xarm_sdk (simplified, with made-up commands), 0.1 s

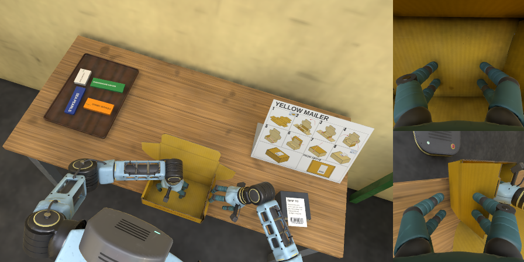R 398 -193 935, -1 48 -87, -1 87 48, 50, tips 19 -33 131, 19 33 131, -19 34 131, -19 -33 131. L 414 0 817, 1 0 -100, 0 100 0, 74, tips 19 46 131, 19 -44 131, -19 -44 131, -19 45 131. Base. Camera 20 -93 2085, 48 6 -88, 30 -95 10
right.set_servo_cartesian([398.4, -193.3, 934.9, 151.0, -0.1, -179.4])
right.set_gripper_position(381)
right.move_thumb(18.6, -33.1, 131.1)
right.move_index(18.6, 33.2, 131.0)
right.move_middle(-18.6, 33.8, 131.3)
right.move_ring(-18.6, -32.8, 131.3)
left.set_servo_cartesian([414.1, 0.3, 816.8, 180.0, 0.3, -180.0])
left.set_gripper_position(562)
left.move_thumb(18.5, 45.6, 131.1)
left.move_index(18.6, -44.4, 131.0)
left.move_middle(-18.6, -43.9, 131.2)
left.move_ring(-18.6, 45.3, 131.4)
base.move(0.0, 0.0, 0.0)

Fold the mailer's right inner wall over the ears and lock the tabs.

right.set_servo_cartesian([399.9, -156.9, 927.3, 167.0, -0.5, -179.5])
right.set_gripper_position(379)
right.move_thumb(18.6, -33.4, 131.0)
right.move_middle(-18.6, 34.9, 131.5)
left.set_servo_cartesian([413.8, 1.6, 807.9, 179.9, 0.1, -179.9])
left.set_gripper_position(500)
left.move_thumb(18.5, 43.6, 132.1)
left.move_index(18.6, -40.4, 132.0)
left.move_middle(-18.6, -40.9, 132.2)
left.move_ring(-18.6, 41.3, 132.4)
base.move(-0.2, 0.0, 0.0)
